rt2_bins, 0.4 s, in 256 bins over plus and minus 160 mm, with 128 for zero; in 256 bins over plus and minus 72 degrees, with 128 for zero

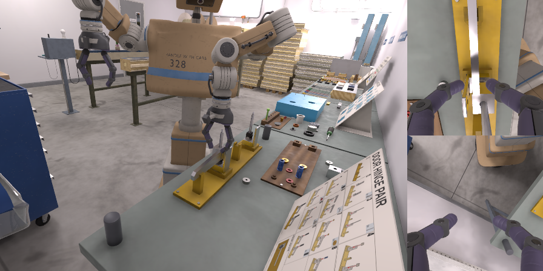R 357 -292 1146, 0 0 -100, 12 99 0, 50, tips 0 -33 146, 0 33 147. L 410 114 965, -1 2 -100, -55 -83 -1, 30, tips 0 23 146, 0 -23 146. Base. Camera 1070 51 1311, -91 2 -42, -2 100 8

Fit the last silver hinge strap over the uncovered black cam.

0 128 128 128 128 128 128 154 128 128 128 128 128 128 133 162 139 128 128 137 195 128 128 128 128 128 128 128 128 128
